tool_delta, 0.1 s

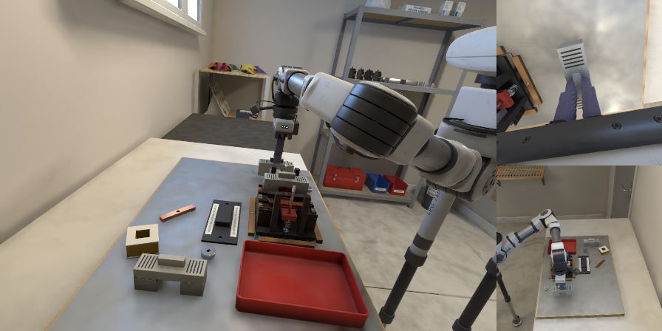R 115 257 718, 0 100 -1, 3 1 100, 9. Base. Camera 364, 4 38 93, 99 -10 0

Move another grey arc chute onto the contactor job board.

R499501520500500500491 B500500500
